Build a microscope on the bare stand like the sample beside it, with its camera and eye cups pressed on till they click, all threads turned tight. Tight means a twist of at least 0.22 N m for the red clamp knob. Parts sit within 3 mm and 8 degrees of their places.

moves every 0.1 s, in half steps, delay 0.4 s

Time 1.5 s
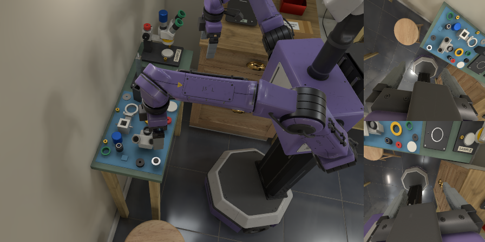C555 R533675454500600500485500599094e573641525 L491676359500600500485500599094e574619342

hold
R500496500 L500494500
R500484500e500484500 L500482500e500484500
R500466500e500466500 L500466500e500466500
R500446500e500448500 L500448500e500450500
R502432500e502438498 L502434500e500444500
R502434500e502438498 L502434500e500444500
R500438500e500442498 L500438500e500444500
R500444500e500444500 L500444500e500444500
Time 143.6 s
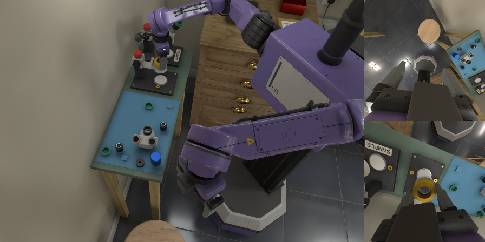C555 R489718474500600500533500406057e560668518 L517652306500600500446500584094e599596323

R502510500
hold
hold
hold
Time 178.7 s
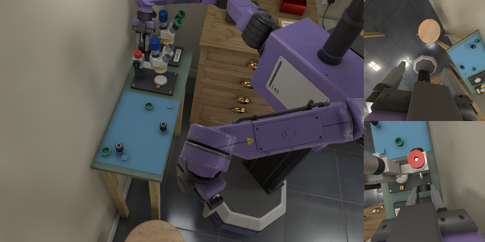C555 R467719495491590458402500519032e555661518 L517652306500600500446500584094e599595323

hold
R500498498500500498500
R501498494
R502498490
R501498486
R499498485
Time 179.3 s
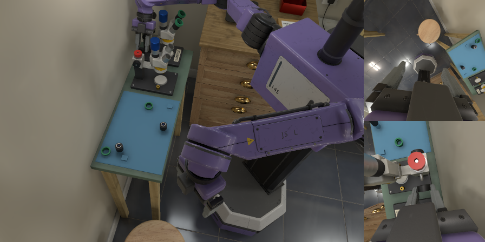C555 R467719494491590458402500519032e555661518 L517652306500600500446500584094e599595323

R499498485
R499500485
R497500483
R497500483
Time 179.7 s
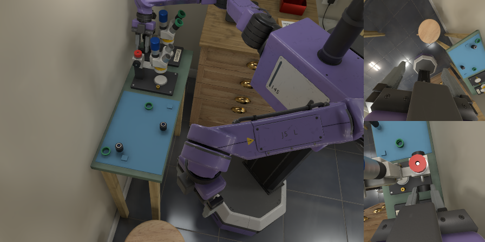C555 R467719493492591458402500519032e555661518 L517652306500600500446500584094e599595323

R497500483
R497500485
R497498485
R497498485
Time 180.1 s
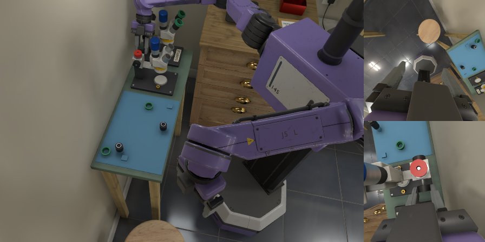C555 R467719490492591458402501520032e554661518 L517652306500600500446500584094e599595323

R498498487
R500500492
hold
R501500494500500500500
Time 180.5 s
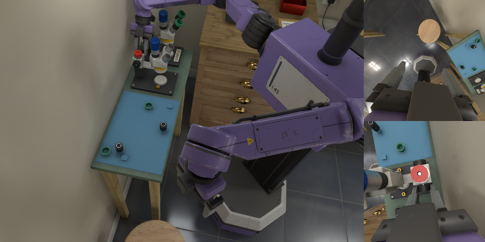C555 R466719488492591458402500519032e554661518 L517652306500600500446500584094e599595323

hold
hold
R500498498
hold
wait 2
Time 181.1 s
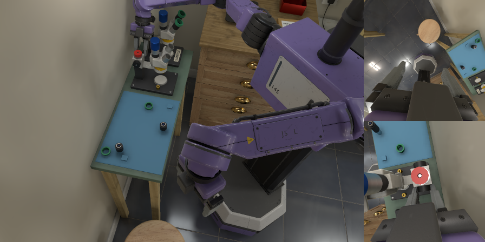C555 R466719487492591459402501520032e554660518 L517652306500600500446500584094e599595323

R500500500
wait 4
R500500498500500500511
hold
hold
hold
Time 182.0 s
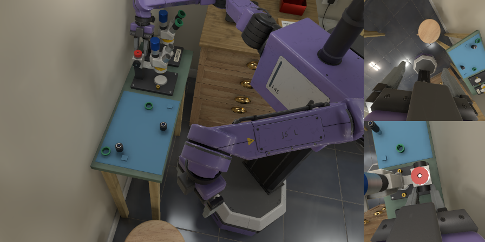C555 R466719487492591459402501520032e553660518 L517652305500600500446500584094e599595323

R502494509
R505488525
R510466534504496501500
R513436529508490502500
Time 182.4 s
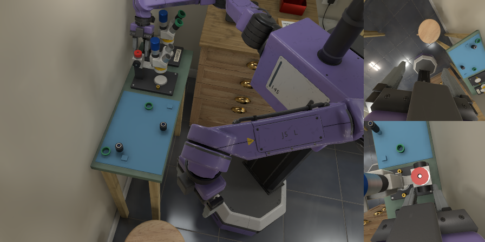C555 R466719487492591459402501520043e553660518 L517652305500600500446500584094e599595323

R514404513516482501500
R513382494520474502500
R514372478524470503500
R514368468527468505500
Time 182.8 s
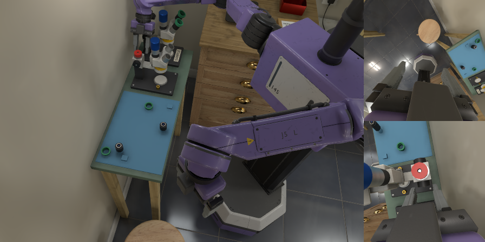C555 R467716490492591459402500519043e554661518 L517652306500600500446500584094e599595323

R513376452529466506509
R515388434531466506500
R515410413531466506500
R515434393529468508500
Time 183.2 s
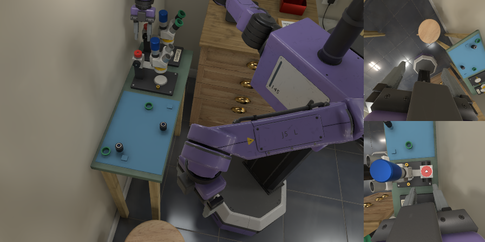C555 R469698490496595468400497506043e554658518 L517652306500600500446500584094e599595323

R515460379529470510500
R515482370529472510500
R516506373531472510500
R516532383532472512500
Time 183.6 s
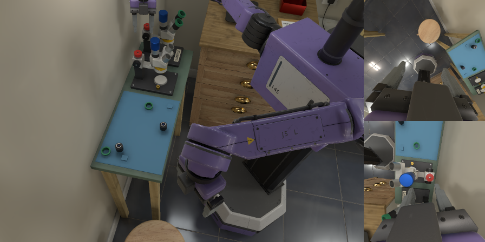C555 R471681479496599484401494486052e549653517 L517652306500600500446500584094e599595323

R517562403534472513500
R516588426536472513500
R516610448536472513500
R515624464536472513500
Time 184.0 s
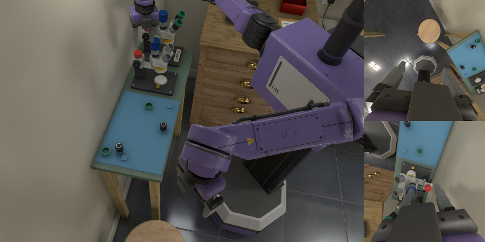C555 R474678459492600500405493470052e539650512 L517652306500600500446500584094e599595323

R514630472534472513500
R511632474532474512500
R505634473528478512500
R502634470522482510500
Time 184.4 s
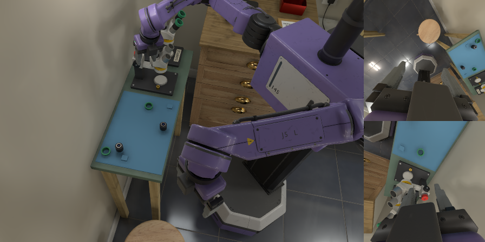C555 R476692447484597519411494454052e531649507 L517652305500600500446500584094e599595323

R498632469517486507500
R496626469513490507500e452536440
R497610475511492504500
R497588483
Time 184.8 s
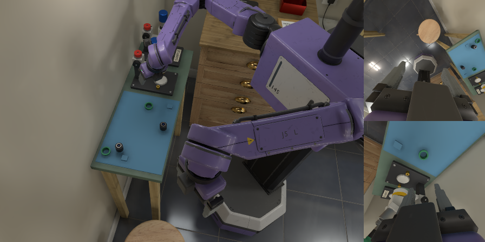C555 R477714443474591533419498442052e525651502 L517652306500600500446500584094e599595323

R500558492
R500532498
hold
hold
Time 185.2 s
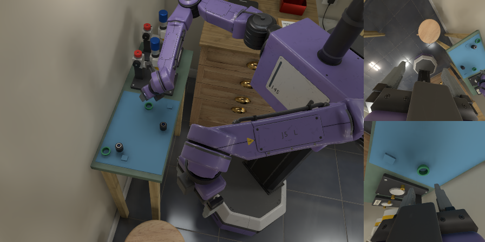C555 R477733438469587539422501437052e517655493 L517652305500600500446500584094e599595323

hold
hold
hold
hold
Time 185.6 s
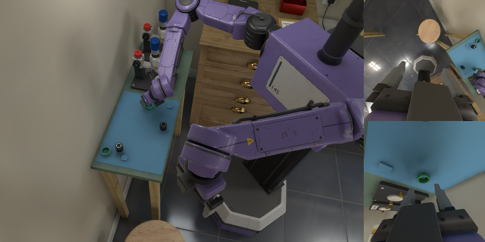C555 R477739438469587539423501436052e516658490 L517652306500600500446500584094e599595323

R500508500
R500520500
R498534500
R498540500
R498536500500500502500
R500530500
hold
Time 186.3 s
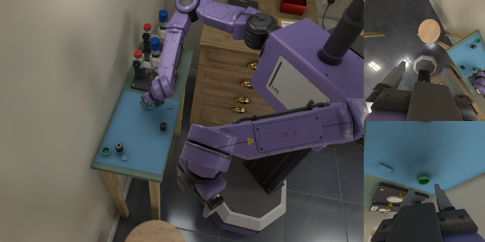C555 R477741438469587539423501436052e515658490 L517652306500600500446500584094e599595323

R500508500
hold
hold
R500500500498500500460
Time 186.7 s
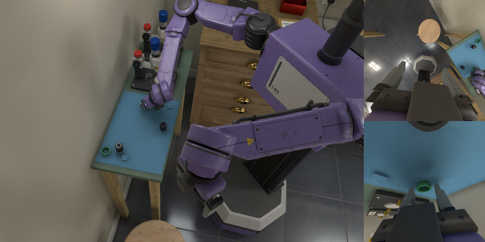C555 R476746438468586539423500437052e514660488 L517652305500600500446500584094e599595323

R500500500498500500460
R500500500500500500460
R500500500500500500490
R500500500500500500490
R500500500500500500490
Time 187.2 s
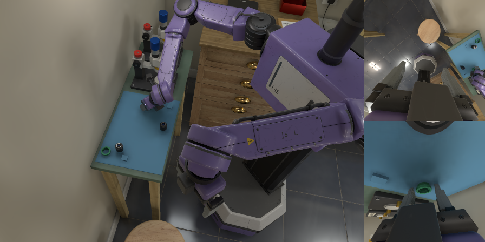C555 R476747438468587539423500436049e514660488 L517652305500600500446500584094e599595323

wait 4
R500478498
R497456493500502500500
R485444462500508500500
R469446429500514500500e466494443
R455456396500518500500e451506403
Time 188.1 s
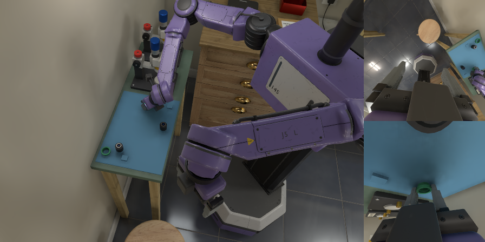C555 R476747438468587538423500436036e514660488 L517652305500600500446500584094e599595323

R448464378500522500500
R446470369500522500500
R446470369500522502500
R446470369500522502500e475500357
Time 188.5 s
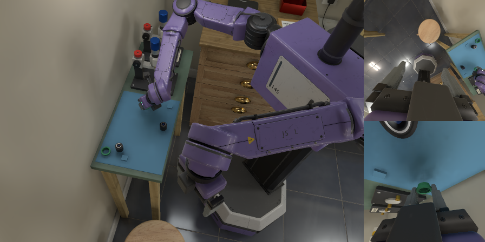C555 R473739432470587540420500440036e512658485 L517652306500600500446500584094e599595323

R446470369498522502500e486506351
R447472374498522502500e498508349
R451476383498520502500e510510351
R458480398500518502500e524510364
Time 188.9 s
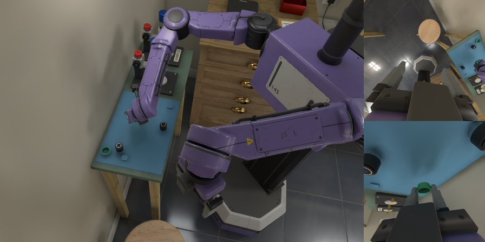C555 R464734411475587544413500451036e505659465 L517652305500600500446500584094e599595323

R467486418500514502500
R478500447500510502500
R487514471
hold
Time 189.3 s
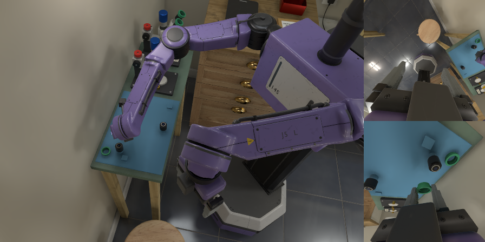C555 R456730391481587546408500462036e504660441 L517652305500600500446500584094e599595323

R496512497
hold
hold
hold
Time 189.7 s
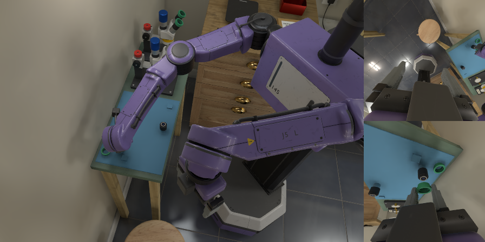C555 R453730382483587547406499467036e508662424 L517652305500600500446500584094e599595323

hold
hold
R500506502500500498500
R502512502
R502518502
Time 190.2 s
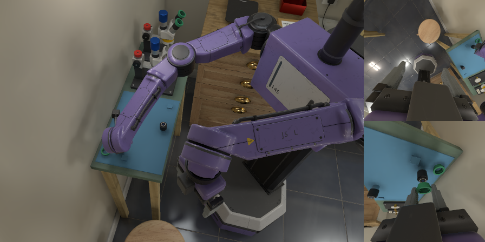C555 R452731382483587547406499467036e508662423 L517652305500600500446500584094e599595323

R500520500
R500520500500498500500
R500518500
R500518500
R500516500
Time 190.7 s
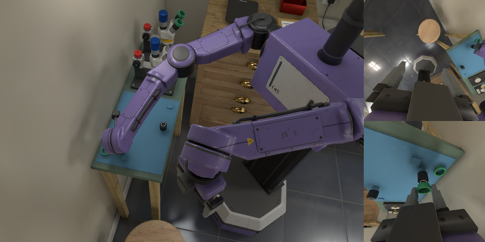C555 R452733382484587547406500467036e509663422 L517652305500600500446500584094e599595323

hold
hold
hold
hold
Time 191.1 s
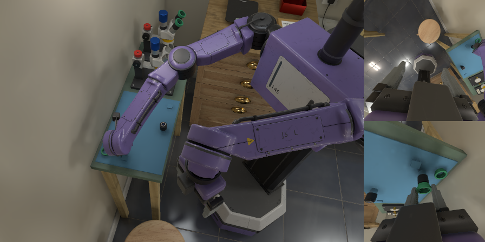C555 R452736382483587547406500466036e510665421 L517652305500600500446500584094e599595323

R500518502
R499528504
R499530506
hold
hold
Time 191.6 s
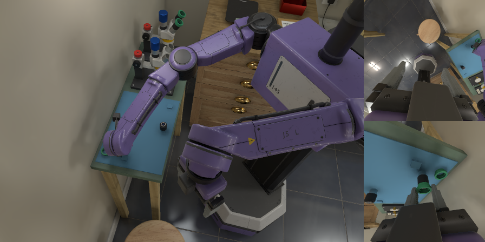C555 R452736382483586547406500466036e510665421 L517652306500600500446500584094e599595323

hold
hold
hold
R500504502
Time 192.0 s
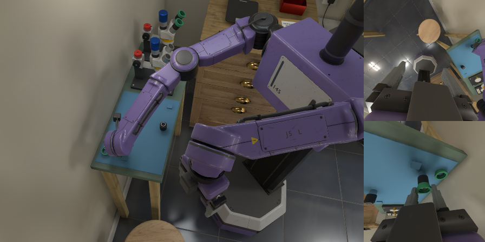C555 R452736382482586547406499466036e510665420 L518652306499600500446500584094e599595323

R502482500498502498500
R511454504492506498500e474474550
R524426513486514499500
R539414528477522504500
R551418540471530505500
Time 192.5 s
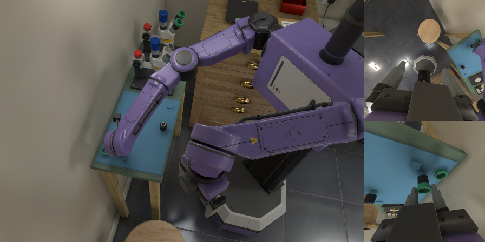C555 R452736382482586547406499466036e510665420 L518652306500600500446500584094e599595323

R558426550467536504500
R559432554465538501500e490460639
R560432556465540499500
R564428557468540498500
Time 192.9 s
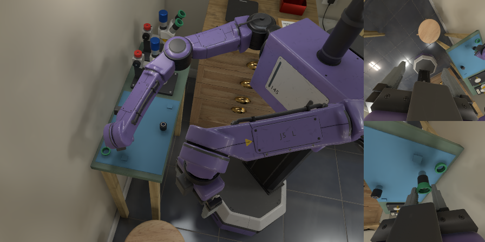C555 R455728384485589542404497472036e505660431 L516652305500600500446500584094e599595323

R566424560468542498500
R568422560470542496500
R569420564473544495500e539474617
R571420567475546493500e546482613
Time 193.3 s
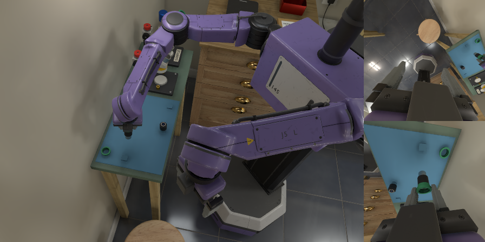C555 R464717392489596527401491492036e503652453 L516652305500600500446500584094e599595323

R572422573479548494500
R572424581483548493500
R570432593487550493500
R568442603491550492500
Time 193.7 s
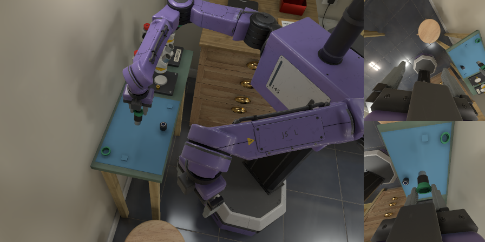C555 R474705401494599512402492516036e507647473 L517652305500600500446500584094e599595323

R562456614497552493500
R558468623501552494500
R554478631507550497500
R552484634511550498500
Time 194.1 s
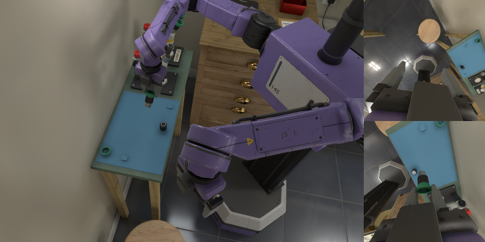C555 R485693414499600502409498542036e516645491 L517652305500600500446500584094e599595323

R549488636516550499500
R545488635520550502500
R546490633524548503500
R542490630526546505500e604496542
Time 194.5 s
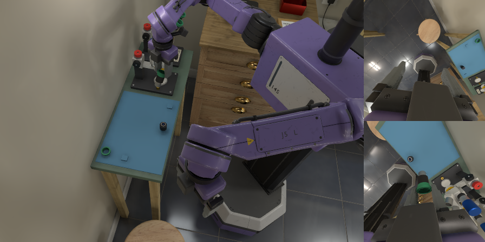C555 R494686433502600500424501565036e530648506 L517652306500600500446500584094e599595323

R542490622525542507500e605476536
R537490613525538509500e603464528
R532490596523534508500e590462517
R524494578519528508500e571462510
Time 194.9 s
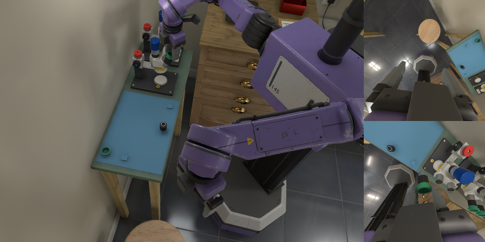C555 R502685454502600509445494583036e546654516 L517652306500600500446500584094e599595323

R510504553513518505500e546480507
R498512530
R493514515
hold
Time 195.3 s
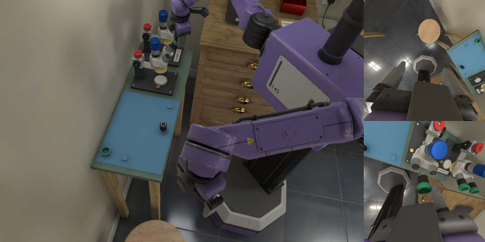C555 R508683473501598521465481592036e563650521 L517652306500600500446500584094e599595323

hold
hold
hold
hold
